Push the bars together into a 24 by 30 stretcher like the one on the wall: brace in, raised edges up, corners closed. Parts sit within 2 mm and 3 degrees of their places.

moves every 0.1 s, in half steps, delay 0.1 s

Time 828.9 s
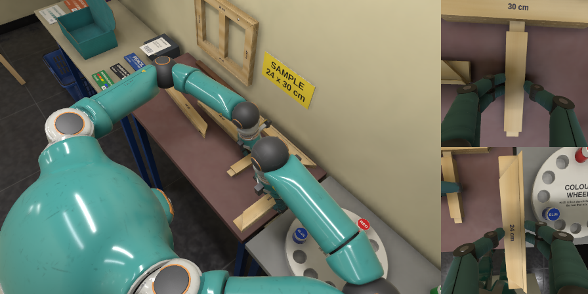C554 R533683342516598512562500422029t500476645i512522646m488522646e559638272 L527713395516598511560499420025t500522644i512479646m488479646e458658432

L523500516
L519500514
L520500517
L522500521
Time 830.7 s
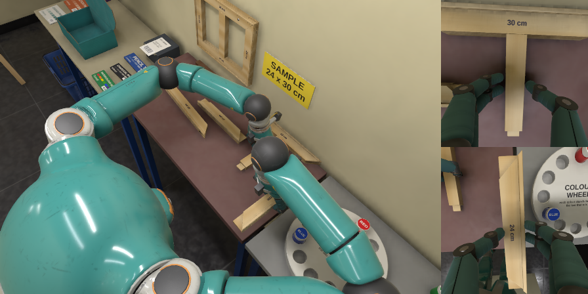C554 R533683342516598512562500422029t500476645i512522646m488522646e559638272 L533710399517598511560498420044t500531645i512470647m488470646e459657431

L491460506500490500500
L483460513500480496500
L472460527499466486500
L460462539497454475500
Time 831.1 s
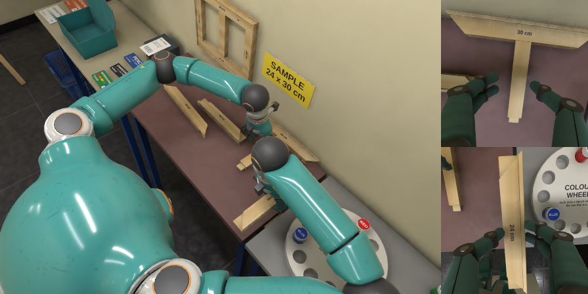C554 R533683342516598512562500422029t500476645i512522646m488522646e559638272 L528700404521597514575493434052t500535645i512466647m488466646e455653434

L449464546491446462500
L445464551486444454500
L442474556482440461500
L441486558479434473500
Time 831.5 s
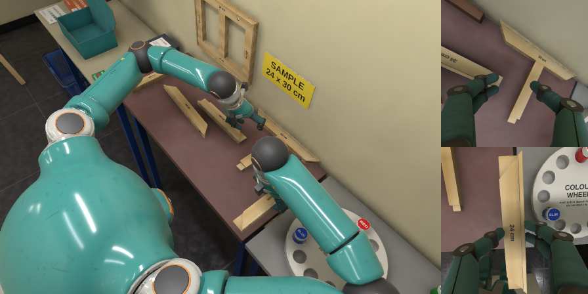C554 R533683343516598512562500422029t500476645i512522646m488522646e559638272 L518694414540590518589466468052t500535645i512466647m488466646e435653446

L448504555479432499500
L455518550479432522500
L463526545483432536500e526492492
L465532542487436541500e535482489
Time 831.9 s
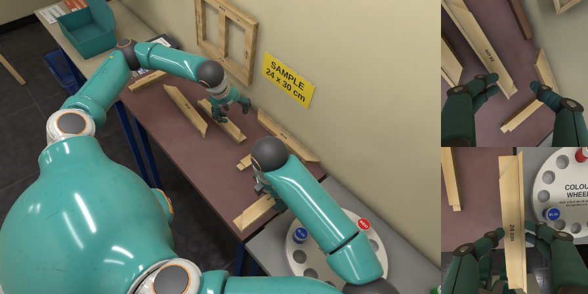C554 R533683342516598512562500422029t500476645i512522646m488522646e559638272 L507697425519596522595476522052t500535645i512466647m488466646e431653447

L467534538489442538500e531468488
L469532535491448530500e516474493
L476524528495460516500e507490497
L484518518498474508500
